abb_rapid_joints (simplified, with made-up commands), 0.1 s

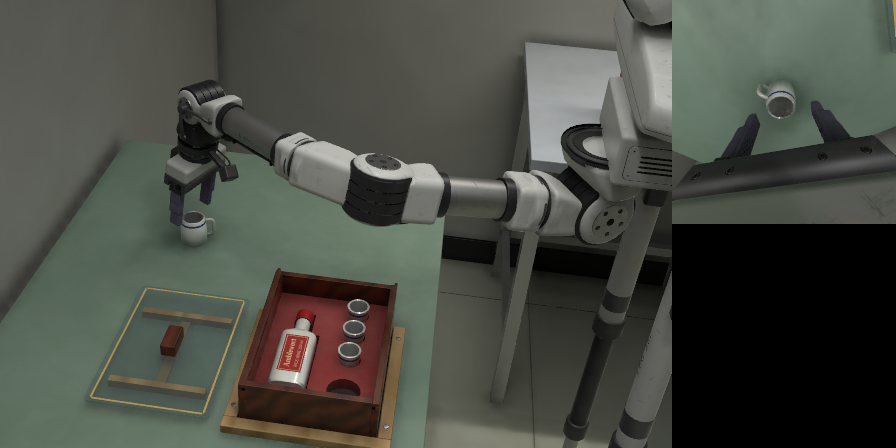R joints -28 101 95 65 81 82 -14, 913 -61 77, 15 -6 -99, 38 92 0, 73. Torso joints 565. Base. Camera 494 1234 993, 10 -81 -57, -99 -15 5
MoveAbsJ [-28.0,100.6,94.7,64.6,80.9,81.6,-13.7], v10, fine, tool0;
g_MoveTo 72.5;
Set_torso [564.6];
Set_base [0.0,0.0,0.0];

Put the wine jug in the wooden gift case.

MoveAbsJ [-28.1,100.2,94.9,64.7,81.1,81.2,-13.8], v20, fine, tool0;
Set_base [-0.1,-0.1,0.0];
